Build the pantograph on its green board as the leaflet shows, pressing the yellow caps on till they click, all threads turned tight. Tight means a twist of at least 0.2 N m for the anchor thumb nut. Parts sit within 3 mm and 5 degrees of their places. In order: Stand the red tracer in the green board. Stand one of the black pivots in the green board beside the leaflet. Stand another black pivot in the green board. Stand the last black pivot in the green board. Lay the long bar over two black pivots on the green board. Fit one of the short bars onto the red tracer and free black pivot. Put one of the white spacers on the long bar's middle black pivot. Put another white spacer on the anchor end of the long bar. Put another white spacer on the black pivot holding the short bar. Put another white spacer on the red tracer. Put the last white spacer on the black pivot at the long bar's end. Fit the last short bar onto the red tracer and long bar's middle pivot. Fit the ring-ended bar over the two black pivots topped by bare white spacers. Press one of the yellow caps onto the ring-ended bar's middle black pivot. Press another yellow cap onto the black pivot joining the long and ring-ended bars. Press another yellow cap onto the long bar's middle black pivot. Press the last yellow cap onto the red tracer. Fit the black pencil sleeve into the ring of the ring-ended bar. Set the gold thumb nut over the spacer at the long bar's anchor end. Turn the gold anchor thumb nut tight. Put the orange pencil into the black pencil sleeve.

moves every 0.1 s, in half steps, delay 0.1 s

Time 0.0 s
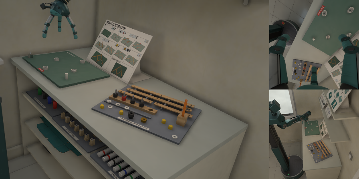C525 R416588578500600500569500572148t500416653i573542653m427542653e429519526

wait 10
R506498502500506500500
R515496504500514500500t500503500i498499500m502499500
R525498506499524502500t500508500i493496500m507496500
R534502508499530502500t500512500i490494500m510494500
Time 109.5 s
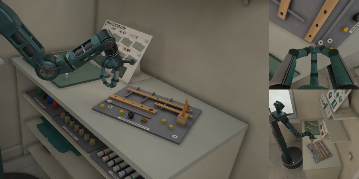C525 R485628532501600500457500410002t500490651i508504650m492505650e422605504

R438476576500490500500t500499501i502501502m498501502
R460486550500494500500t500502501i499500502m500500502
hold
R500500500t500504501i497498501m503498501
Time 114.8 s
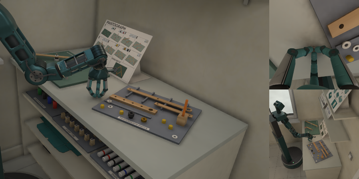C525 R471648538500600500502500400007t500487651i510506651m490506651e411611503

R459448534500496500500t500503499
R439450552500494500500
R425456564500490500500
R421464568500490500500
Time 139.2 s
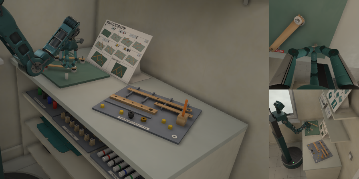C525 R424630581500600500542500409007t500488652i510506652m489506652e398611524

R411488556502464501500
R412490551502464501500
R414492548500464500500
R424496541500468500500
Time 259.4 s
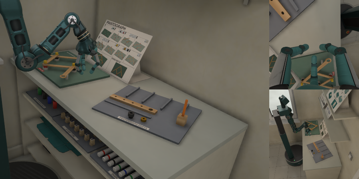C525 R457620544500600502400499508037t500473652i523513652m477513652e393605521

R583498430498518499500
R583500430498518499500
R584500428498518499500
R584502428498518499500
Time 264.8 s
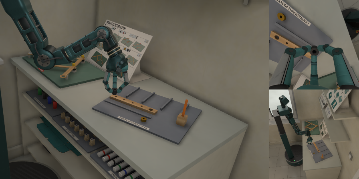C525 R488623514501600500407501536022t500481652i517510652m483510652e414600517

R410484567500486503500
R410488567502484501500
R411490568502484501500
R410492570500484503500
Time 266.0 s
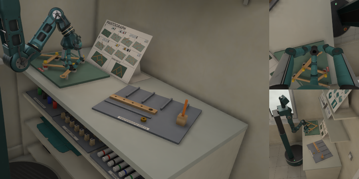C525 R433620555501600500400501503022t500482652i517510652m483510652e384606518

R462532531499494502500
R481526516
R492518507502498501500
R498512503
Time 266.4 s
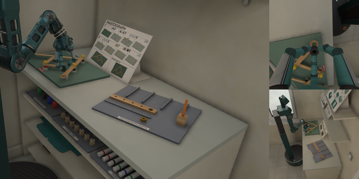C525 R424626563500600499400500498022t500482652i517510652m483510652e382606514

R500506500502500501500
hold
hold
hold
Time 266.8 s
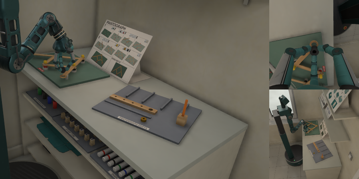C525 R423628563500600500400500498022t500482652i517510652m483510652e381606513

R503504500
R504508498
R502510497
R501510498
R500512500
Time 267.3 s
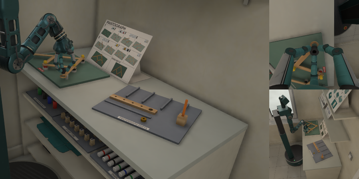C525 R424629563500600500400500498022t500482652i517510652m483510652e381606512

R500512500
R500512500
R500510500
R500510500
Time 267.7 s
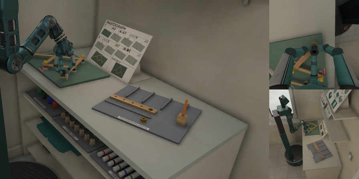C525 R424632563500600500400500498022t500482652i517510652m483510652e380606511

R500512500
R499512502
R499512502
R502510501
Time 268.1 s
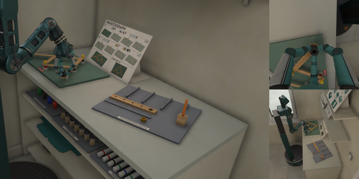C525 R424635563500600500400500498022t500482652i517510652m483510652e379606510

hold
R500500500
hold
hold
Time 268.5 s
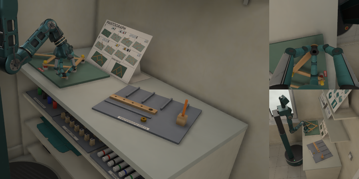C525 R424635563500600500400500498022t500482652i517510652m483510652e379606510

Rt500505498i493496497m507497497
Rt500501499i498499499m502499499
Rt500499500i501500500m499500500
Rt500499500i501501500m499501500
Rt500498500i502501500m498501500
Rt500497500i502501500m498501500
Rt500494500i505503500m495503500
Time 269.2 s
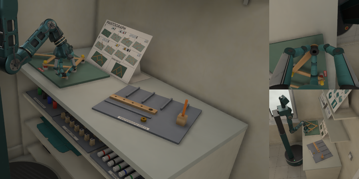C525 R424635563500600500400500498027t500479652i520511652m481511652e379606509

Ri503502500m496502500
Rt500496500
hold
R500494500i501500500
R503476500
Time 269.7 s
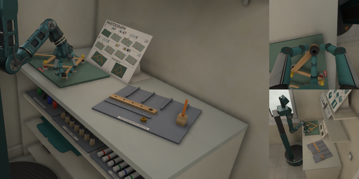C525 R424635563500600500400500498037t500473652i523513652m477513652e379606509

R513460492t500501500i499499500m501499500
R536452475500504500500t500505498i494497498m505497498
R560454457500508500500t500501500i499500500m501500500
R576464445500508500500
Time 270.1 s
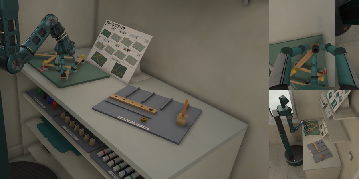C525 R427628561500600501400500499034t500474652i522513652m478513652e381606513

R586472439498508499500t500498501
R590480437498510499500
R590484437498510499500
R590488437498510499500
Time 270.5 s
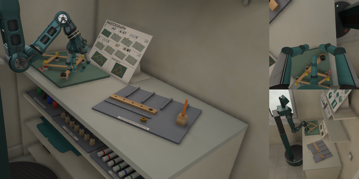C525 R445622548500600501400500506035t500474652i522513652m478513652e387606518

R590492437498510499500
R588494436498510499500
R588496436501512498500
R590498437501512498500
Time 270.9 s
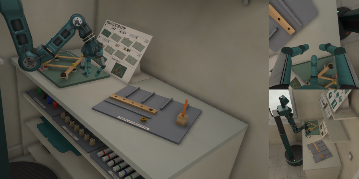C525 R467619532499600500401499514035t500474652i522513652m478513652e403603520

R590500437498510499500
R590504437498510499500
R591508438498510499500
R590510437500510497500
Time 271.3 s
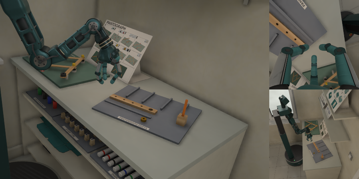C525 R484620520499600501402499521035t500474652i522513652m478513652e414600518

R588514439500510497500
R588516439498510499500
R589520442498508499500
R589526442500508497500
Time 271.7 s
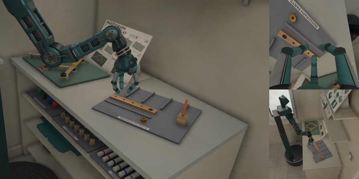C525 R504622506499600500404499529035t500474652i522513652m478513652e428593513

R584530445500508497500
R572534454500508497500
R556536465500506497500
R534532481
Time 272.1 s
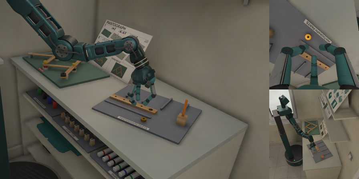C525 R522629493499600501406499534035t500474652i522513652m478513652e441582507

R516524492498502499500
R506518499
R502510501
hold
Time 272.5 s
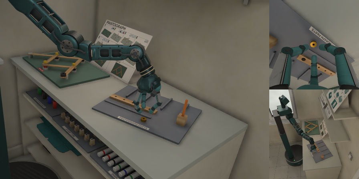C525 R527634490499600500407499536035t500474652i522513652m478513652e445577505

hold
hold
R500518503
R502534501
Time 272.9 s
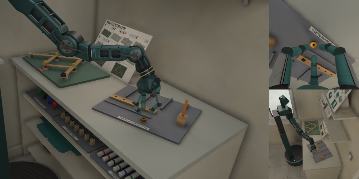C525 R527635490500600500407500536035t500474652i522513652m478513652e445577505

R500536500
R500532500
R500528500
R499524502
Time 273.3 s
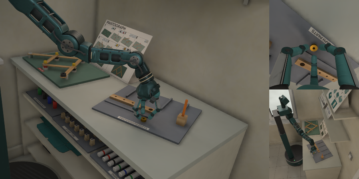C525 R527642490499600500407499536035t500474652i522513652m478513652e446577505

R499514502
hold
hold
Rt500502500i498499500m502499500
Rt500505500i496498500m504498500
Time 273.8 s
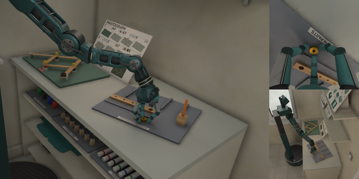C525 R527645490500600500407500536035t500474652i522513652m478513652e446576505

hold
Rt500505500i496498500m504498500
Rt500505500i496498500m504498500
Rt500505500i496498500m504498500
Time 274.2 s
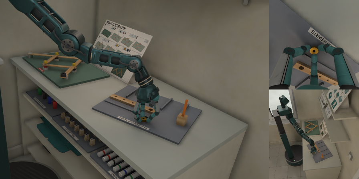C525 R527645490500600500407500536026t500479652i519511652m481511652e446576505

Rt500499500i501500500m501499500
Rt500503498i496498498m504498498
Rt500507497i491495496m508496496
Rt500510496i488493494m510494495
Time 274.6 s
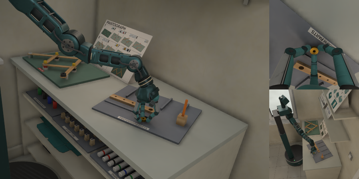C525 R527645490500600500407500536022t500481652i517510652m483510652e446576505

hold
Ri490494495
hold
hold
R495478506
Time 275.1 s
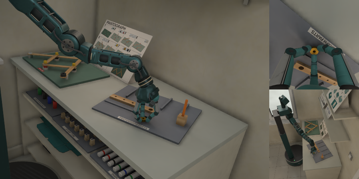C525 R527645490500600500407500536021t500482652i516509652m484509652e446576505

R484458518498496499500
R462454541500492500500
R440458563500488500500
R430468577500484500500
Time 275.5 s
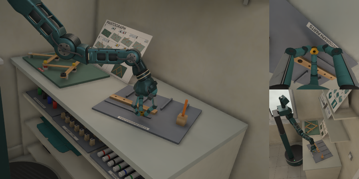C525 R523639495500600500406500534021t500482652i516509652m484509652e440583508

R427478580500482500500
R426484579502482501500
R424488581500482503500
R424492581500482503500
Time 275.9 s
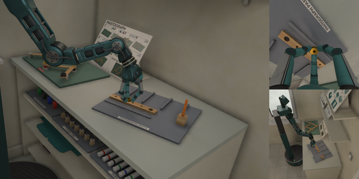C525 R507633512501600500402501522021t500482652i516509652m484509652e426594515

R423492580502480501500
R421494578502478501500
R421494578502478501500
R421496578500478503500
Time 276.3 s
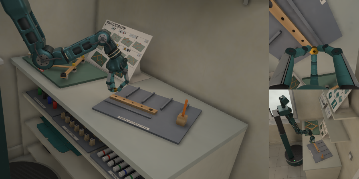C525 R490631529501600500400501507021t500482652i516509652m484509652e413600520

R420496577500476503500
R419496574502474501500
R418496573500472500500
R418496573500472500500
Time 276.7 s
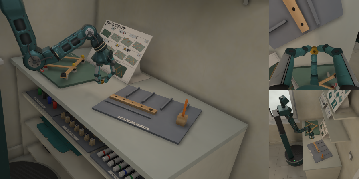C525 R473630545501600500401501488021t500482652i516509652m484509652e401604522

R416496572502472501500
R416496569500472503500
R416494569500470503500
R414494568502470501500
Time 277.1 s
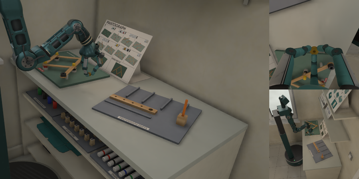C525 R452629563501600499406500465021t500482652i516509652m484509652e390605522

R414492568502470501500
R414492568502470501500
R414492568502470501500
R414492568502470501500
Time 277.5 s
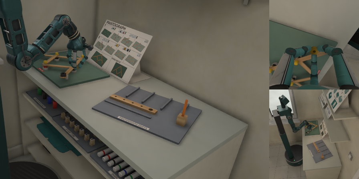C525 R435627576501600500415501447021t500482652i516509652m484509652e387606522

R414490568500468503500
R413492570500468503500
R413492570502468501500
R412492567502468501500
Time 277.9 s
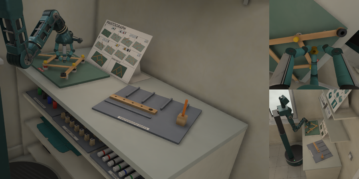C525 R416626590501600500430500429021t500482652i516509652m484509652e386605526

R412492567500468503500
R414494568500468503500
R416494569502468501500
R414494568502468501500
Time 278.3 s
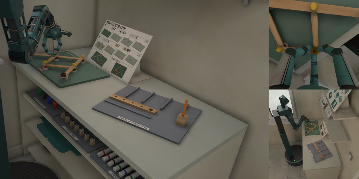C525 R395624607500600500452500412021t500482652i516509652m484509652e382603538

R414496568500468500500
R414498568500466500500
R413500570502466501500
R414504568502466501500
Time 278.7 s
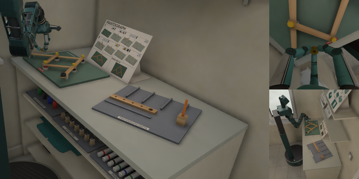C525 R376623622501600500476500403021t500482652i516509652m484509652e377598550

R416508565502468501500
R427516558502472501500
R441520548502476501500
R463522532502484501500
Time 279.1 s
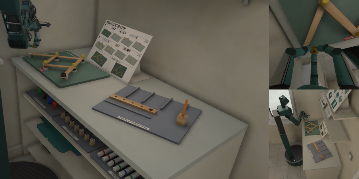C525 R360626634501600500496500400021t500482652i516509652m484509652e372594557

R480520517500492503500
R492516507
R499508502
R500504500503500500500
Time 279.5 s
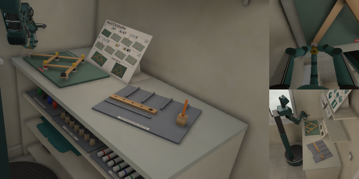C525 R354630639500600499504499400021t500482652i516509652m484509652e370592560

hold
hold
hold
R503504500
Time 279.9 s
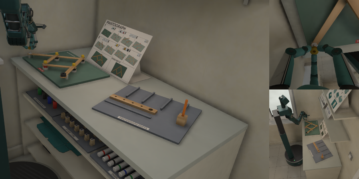C525 R354630639500600501504501400021t500482652i516509652m484509652e370592560

R503508502
R503510502499500502500
R502510501
R500510500500500500500
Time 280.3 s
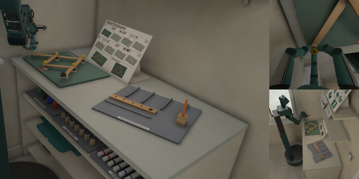C525 R355632639500600500504500400021t500482652i516509652m484509652e370592560

R500510500
R500510500
R500512500
R500510500
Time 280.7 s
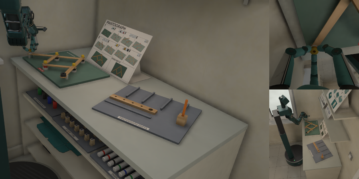C525 R355634640500600500504500400021t500482652i516509652m484509652e371593559

hold
hold
R500506500498516499500
R500504500498538499500
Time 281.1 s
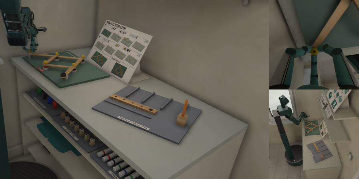C525 R355635640500600501503501400020t500482652i516510652m484509652e371593559

R500504497500572500500
R500506497500598500500
R498506499500598500500
R500502503500588500500t500507497i491495496m511494495
